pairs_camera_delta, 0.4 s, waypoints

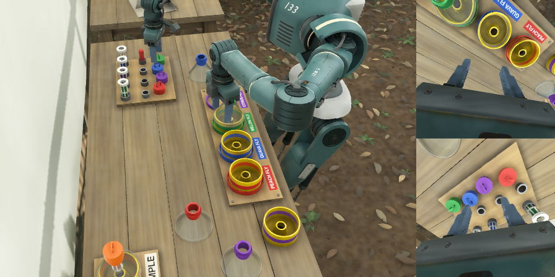R -192 -314 1600, -2 70 71, -18 70 -69, 59. L 40 -81 1281, 0 70 71, 50 62 -61, 59. Base. Camera 1053, 0 -70 -71

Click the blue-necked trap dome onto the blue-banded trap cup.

R: position x=+119 y=-23 z=+27 rotation rx=-0.1 ry=+0.0 rz=+0.0 | L: position x=-32 y=+120 z=-109 rotation rx=-0.4 ry=+0.0 rz=+0.1 | base forward=+0 left=+0 turn_left=+0.0
